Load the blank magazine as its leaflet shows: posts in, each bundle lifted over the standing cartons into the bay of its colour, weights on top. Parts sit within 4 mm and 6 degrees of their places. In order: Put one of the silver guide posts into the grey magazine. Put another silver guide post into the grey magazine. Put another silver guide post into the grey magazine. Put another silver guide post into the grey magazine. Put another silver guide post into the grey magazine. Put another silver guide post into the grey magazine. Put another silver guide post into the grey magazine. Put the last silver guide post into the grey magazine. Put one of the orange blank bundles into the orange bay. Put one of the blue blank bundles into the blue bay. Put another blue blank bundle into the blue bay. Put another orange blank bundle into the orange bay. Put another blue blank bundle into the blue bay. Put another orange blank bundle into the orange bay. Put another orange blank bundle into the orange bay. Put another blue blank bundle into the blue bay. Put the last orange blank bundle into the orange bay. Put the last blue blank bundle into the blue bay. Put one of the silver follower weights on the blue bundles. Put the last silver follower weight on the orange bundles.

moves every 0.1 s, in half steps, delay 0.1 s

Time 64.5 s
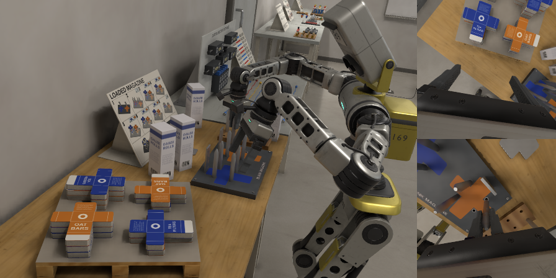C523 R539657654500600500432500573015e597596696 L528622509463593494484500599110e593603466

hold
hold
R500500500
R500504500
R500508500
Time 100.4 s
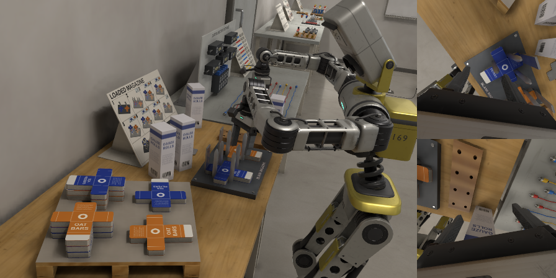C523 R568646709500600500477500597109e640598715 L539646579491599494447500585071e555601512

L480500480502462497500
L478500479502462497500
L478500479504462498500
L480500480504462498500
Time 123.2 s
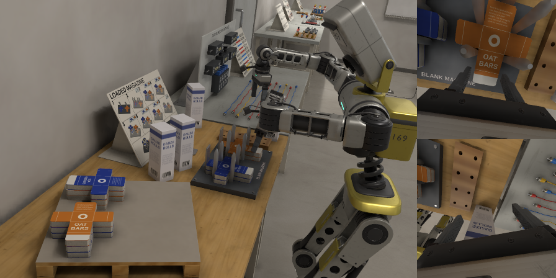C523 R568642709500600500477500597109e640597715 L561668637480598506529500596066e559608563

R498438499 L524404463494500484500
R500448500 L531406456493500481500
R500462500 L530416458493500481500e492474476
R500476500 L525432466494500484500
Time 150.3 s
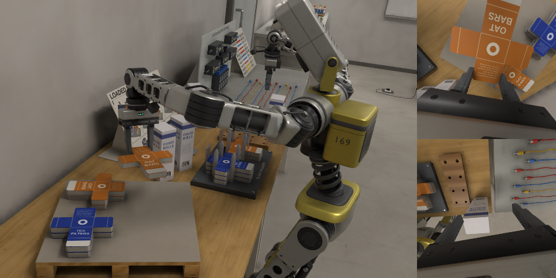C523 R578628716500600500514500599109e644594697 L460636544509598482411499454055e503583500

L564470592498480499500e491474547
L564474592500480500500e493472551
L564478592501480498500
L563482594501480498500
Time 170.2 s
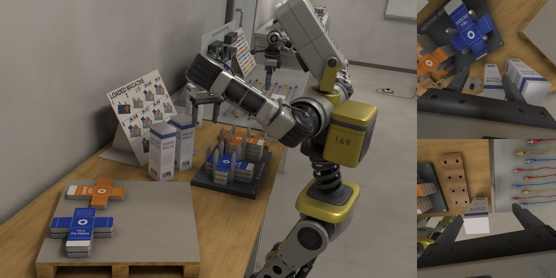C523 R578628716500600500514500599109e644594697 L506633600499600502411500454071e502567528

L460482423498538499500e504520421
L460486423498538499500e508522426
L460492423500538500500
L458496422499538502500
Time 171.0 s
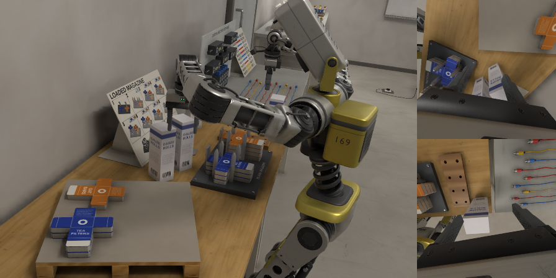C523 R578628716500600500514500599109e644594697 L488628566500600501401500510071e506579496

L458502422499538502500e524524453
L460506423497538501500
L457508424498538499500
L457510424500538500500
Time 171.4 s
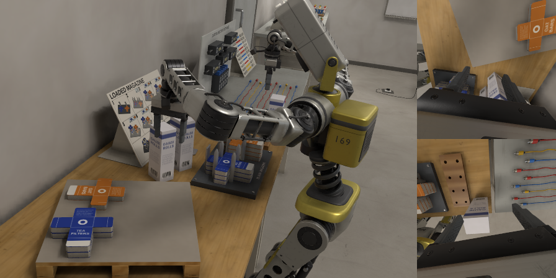C523 R578628716500600500514500599109e644593697 L479629549500600501408500538071e511585485

L460514423499538502500
L460518423499538502500
L458518422500538500500
L458520422498538499500
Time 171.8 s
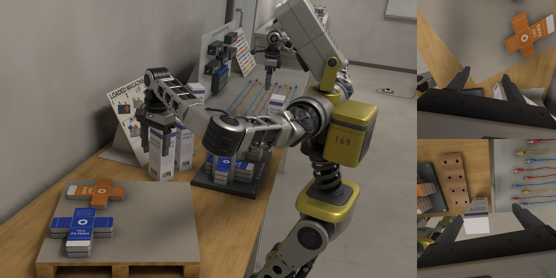C523 R578628716500600500514500599109e644593697 L469632532500600501422499563071e516592479

L460522423497538501500
L458522425499538502500
L458522425499540502500
L460524423499540502500
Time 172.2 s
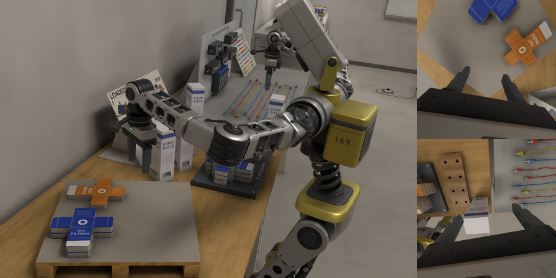C523 R578628716500600500514500599109e644593697 L460637515501600501443500582071e518595475

L460522423500538500500
L460520426499536502500
L461522431499534502500
L468528443499530502500e492494509
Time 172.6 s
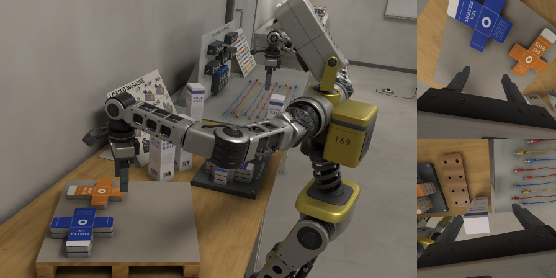C523 R578628716500600500514500599109e644593697 L451641499500600501469500595071e518597475

L474536456499524502500e492492509
L484540473499514502500
L493542488500506500500
L498538496500502500500
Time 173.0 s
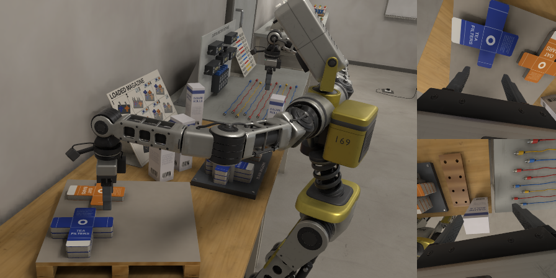C523 R578628716500600500514500599109e644594697 L446649489500600500486500599071e517596477

L498528499
L500514500
hold
hold
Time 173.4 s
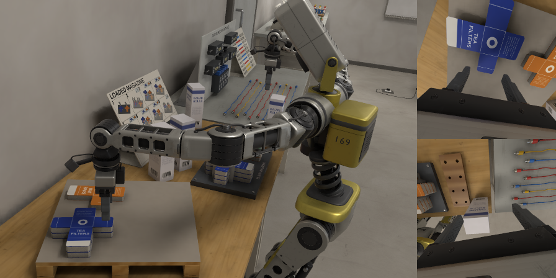C523 R578628716500600500514500599109e644594697 L445655488500600500487500599071e516597477

L500512500
L498528499
L499540497
L498544499
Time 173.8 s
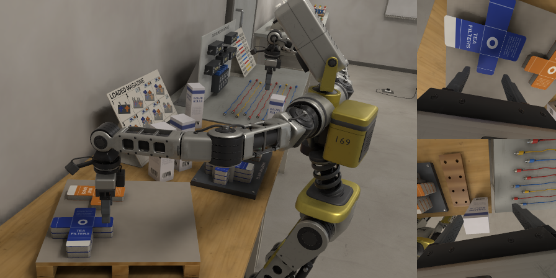C523 R578628716500600500514500599109e644594697 L445658488500600500487500599071e516598477

L500538500
L500526500
L500512500
hold
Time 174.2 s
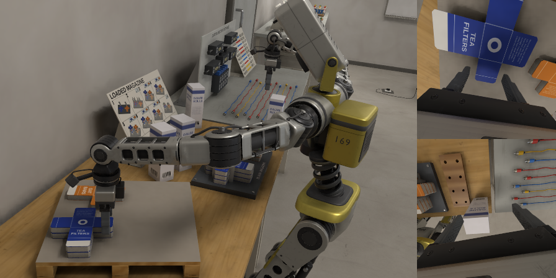C523 R578628716500600500514500599109e644594697 L445666488500600500487500599071e515599478

hold
L500500500500500500460
hold
hold
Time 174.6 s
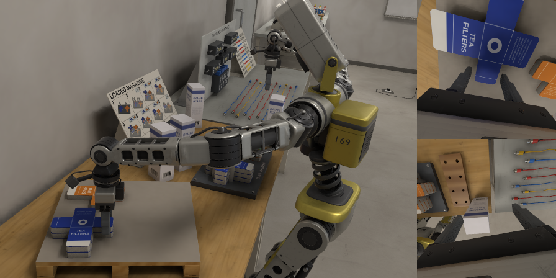C523 R578628716500600500514500599109e644594697 L445666488500600500487500599048e515599478

hold
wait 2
L502484501
L503464502500498500500
L511444517500496500500
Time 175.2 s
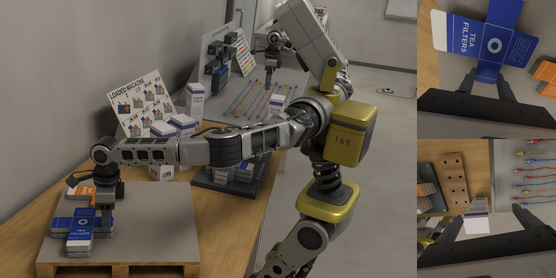C523 R578628716500600500514500599109e644594697 L445665488500600500487500599044e516599478

L524432533500492500500
L539432554499486502500
L549440571500480500500
L555444579500478500500
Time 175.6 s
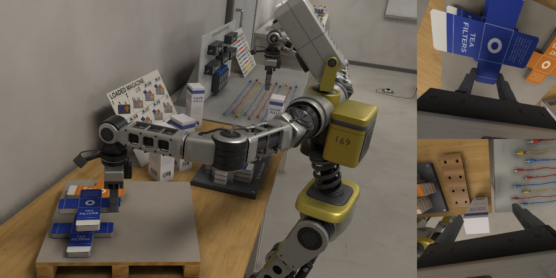C523 R578628716500600500514500599109e644594697 L450652495500600500480500598044e520599474

L557444581500480500500
L557444581501480498500
L559444582501478498500
L559450584500478500500
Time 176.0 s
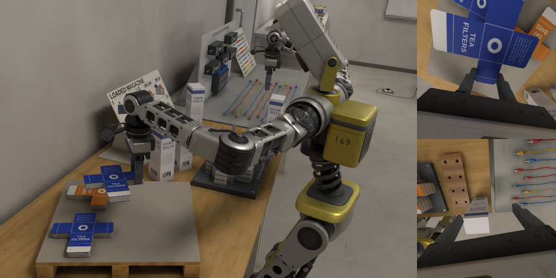C523 R578628716500600500514500599109e644593697 L462640512500600500465500594044e521599472

L561454586500478500500
L562462588501478498500
L564470592501478498500
L566478593501476498500e476464530
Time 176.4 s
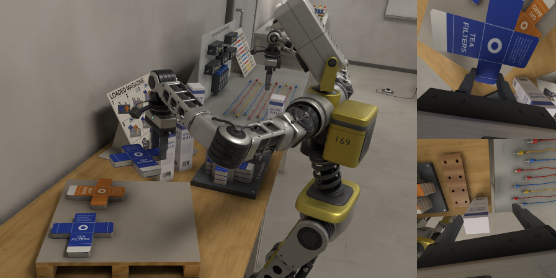C523 R578628716500600500514500599109e644593697 L476630530500600500449500586044e518595476

L566486593500476500500
L566492593500476500500
L567500594503476499500
L567504594503476499500
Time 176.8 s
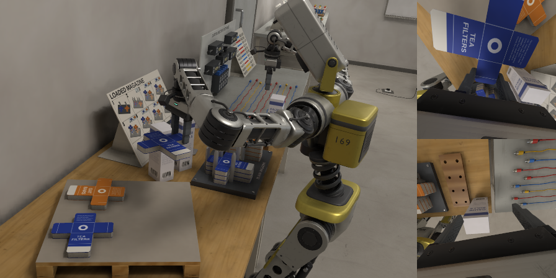C523 R578628716500600500514500599109e644594697 L490626550499600499434500576044e512587484

L567508594501478498500e467454572
L567512594501478498500e470452578
L567514594501476498500e473456588
L567518594501476498500e475462596
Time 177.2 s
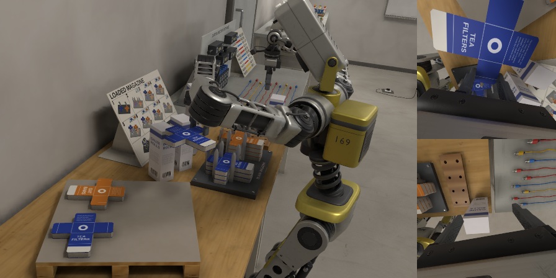C523 R578628716500600500514500599109e644593697 L504628570499600500422500563044e506578498

L567520594500476500500e481464605
L567522592500476500500e488468609
L567522592501476498500e496474612
L564522592501478498500e503480612
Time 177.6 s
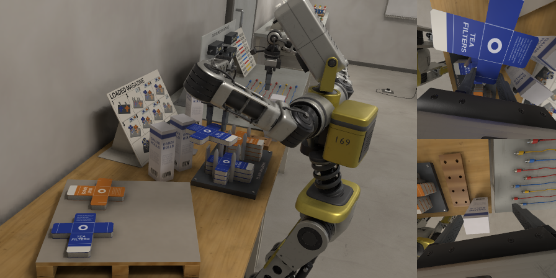C523 R578628716500600500514500599109e644594697 L519632590499600500412499548044e502570520

L562526588501478498500e511486610
L553532573501482498500
L539540554501486498500
L522544531
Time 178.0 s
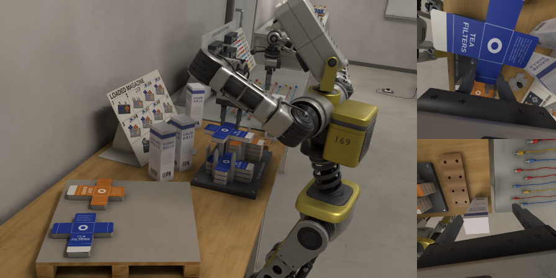C523 R578628716500600500514500599109e644593697 L531638607499600500406500533044e504567543

L510542514500496500500
L504534505
L503526502
hold
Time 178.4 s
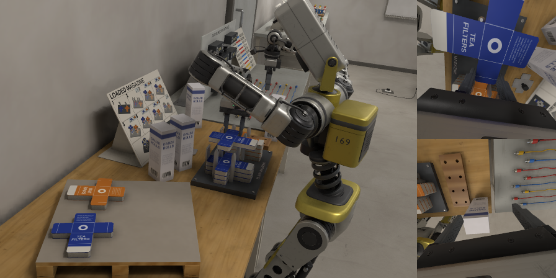C523 R578628716500600500514500599109e644593697 L535646612500600500404500529044e504570550

L501504498
hold
hold
L499510502
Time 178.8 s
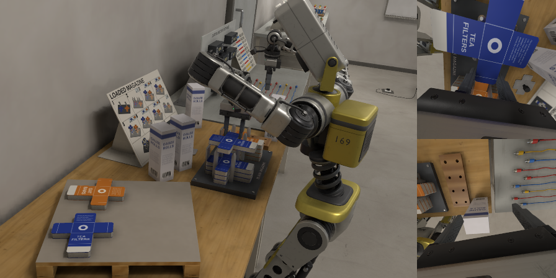C523 R578628716500600500514500599109e644593697 L535648612500600500404500529044e503571551

L499524502
L500534500
L500540500
L500548500
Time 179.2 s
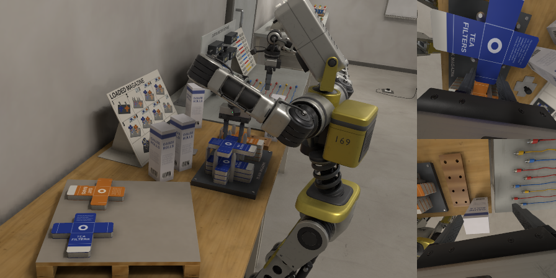C523 R578628716500600500514500599109e644593697 L535653612500600500404500529044e503573552

L500554500
L500542500
L501528498e501508510
L501512498
